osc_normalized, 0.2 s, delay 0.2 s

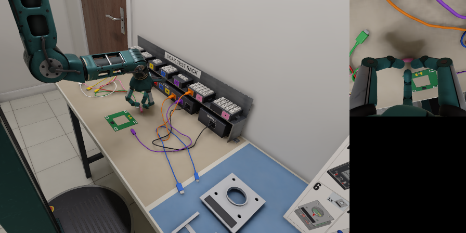R 385 35 29, 0 0 -100, -80 -60 0, 17, tips 0 -17 136, 14 8 136, -15 8 136. Base. Camera -30 -603 554, 56 57 -60, 76 -64 9

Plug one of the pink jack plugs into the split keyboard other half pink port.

[0.001, -0.013, -0.073, 0.000, 0.001, -0.016, 0.66, 0.000, -0.006, 0.000, 0.006, 0.000, 0.000, -0.006, 0.006, 0.000, 0.000, 0.000, 0.000]
